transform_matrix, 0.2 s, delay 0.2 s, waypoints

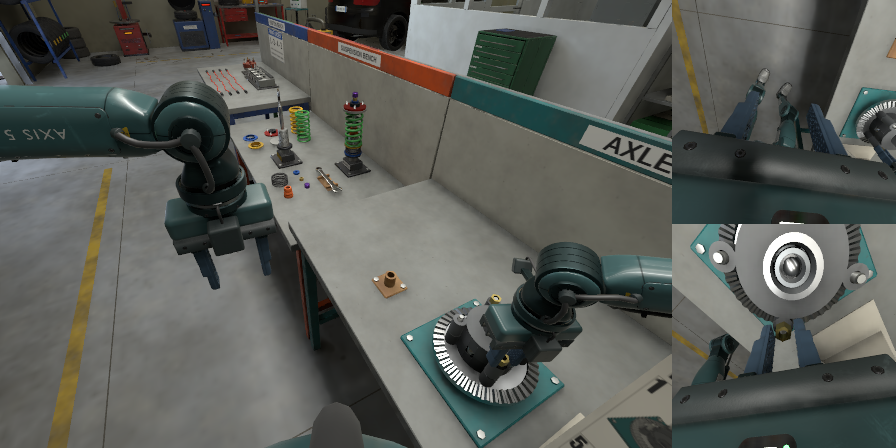R 349 -276 141, 0 0 -100, 4 -100 0, 24. L 386 133 310, 0 0 -100, 36 -93 0, 58. Base. Camera 114 0 622, 77 0 -64, 0 -100 0
right matrix: 0.999 0.038 0.003 0.349 0.038 -0.999 -0.002 -0.276 0.003 0.002 -1.000 0.141; gripper: 0.024
left matrix: 0.934 0.357 0.000 0.386 0.357 -0.934 0.003 0.133 0.001 -0.003 -1.000 0.310; gripper: 0.058
base: 0.000 0.000 0.000

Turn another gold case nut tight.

right matrix: 0.722 0.691 0.002 0.349 0.691 -0.722 0.003 -0.276 0.004 0.000 -1.000 0.141; gripper: 0.000
left matrix: 0.934 0.356 0.005 0.386 0.356 -0.934 -0.002 0.133 0.004 0.003 -1.000 0.310; gripper: 0.059
